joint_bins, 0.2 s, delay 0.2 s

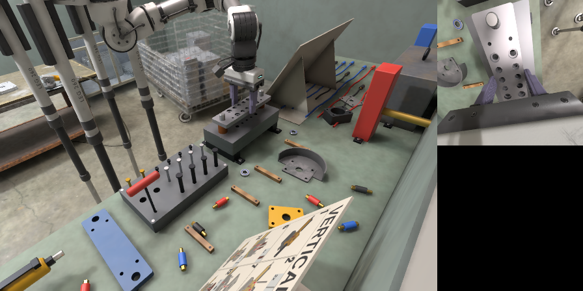R joints -58 104 92 113 79 82 50, 695 12 970, 1 1 -100, -97 25 -1, 58. Torso joints 668. Base. Camera 966 -596 1343, -41 67 -62, 87 48 -5

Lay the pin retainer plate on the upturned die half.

128 128 128 128 128 128 128 162 128 128 128 128
